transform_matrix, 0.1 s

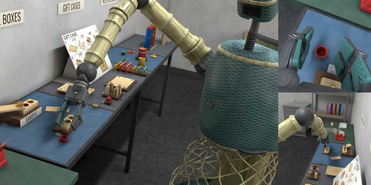R 876 2 875, 46 60 -65, 79 -61 -1, 49. Base. Camera 1143 1047 1485, -43 -81 -39, -90 42 14
matrix: 0.400 0.790 0.464 0.876 0.510 -0.613 0.604 0.002 0.761 -0.005 -0.649 0.875; gripper: 0.049
base: 0.000 0.000 0.000

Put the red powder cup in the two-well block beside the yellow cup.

matrix: 0.401 0.790 0.464 0.882 0.510 -0.613 0.603 0.008 0.761 -0.005 -0.648 0.862
